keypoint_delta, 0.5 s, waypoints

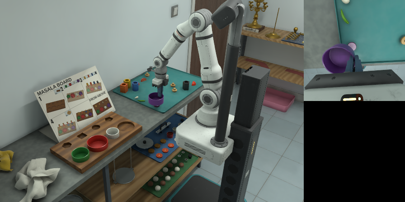R 58 952 1650, 1 100 1, 59 -1 81, 4. Base. Camera 1043, 0 52 86, 100 -1 0

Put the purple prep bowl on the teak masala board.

R374490335501500502496501495 B500500500
